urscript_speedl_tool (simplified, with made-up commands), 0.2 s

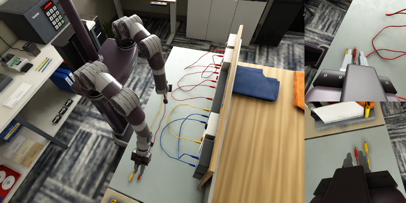R -185 971 187, -24 76 -60, -93 -1 36, 23. L -12 972 745, 11 76 64, 99 0 -17, 23. Base. Camera 1031, -10 84 54, 99 12 0

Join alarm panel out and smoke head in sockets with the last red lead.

right: speedl(in_tool([-0.046, 0.000, 0.089, 0.03, 0.03, -0.01]), a=5)
right: rq_move(193)
left: speedl(in_tool([-0.038, 0.005, 0.094, 0.02, -0.01, -0.04]), a=5)
left: rq_move(193)
set_base([0.000, 0.000, 0.00])
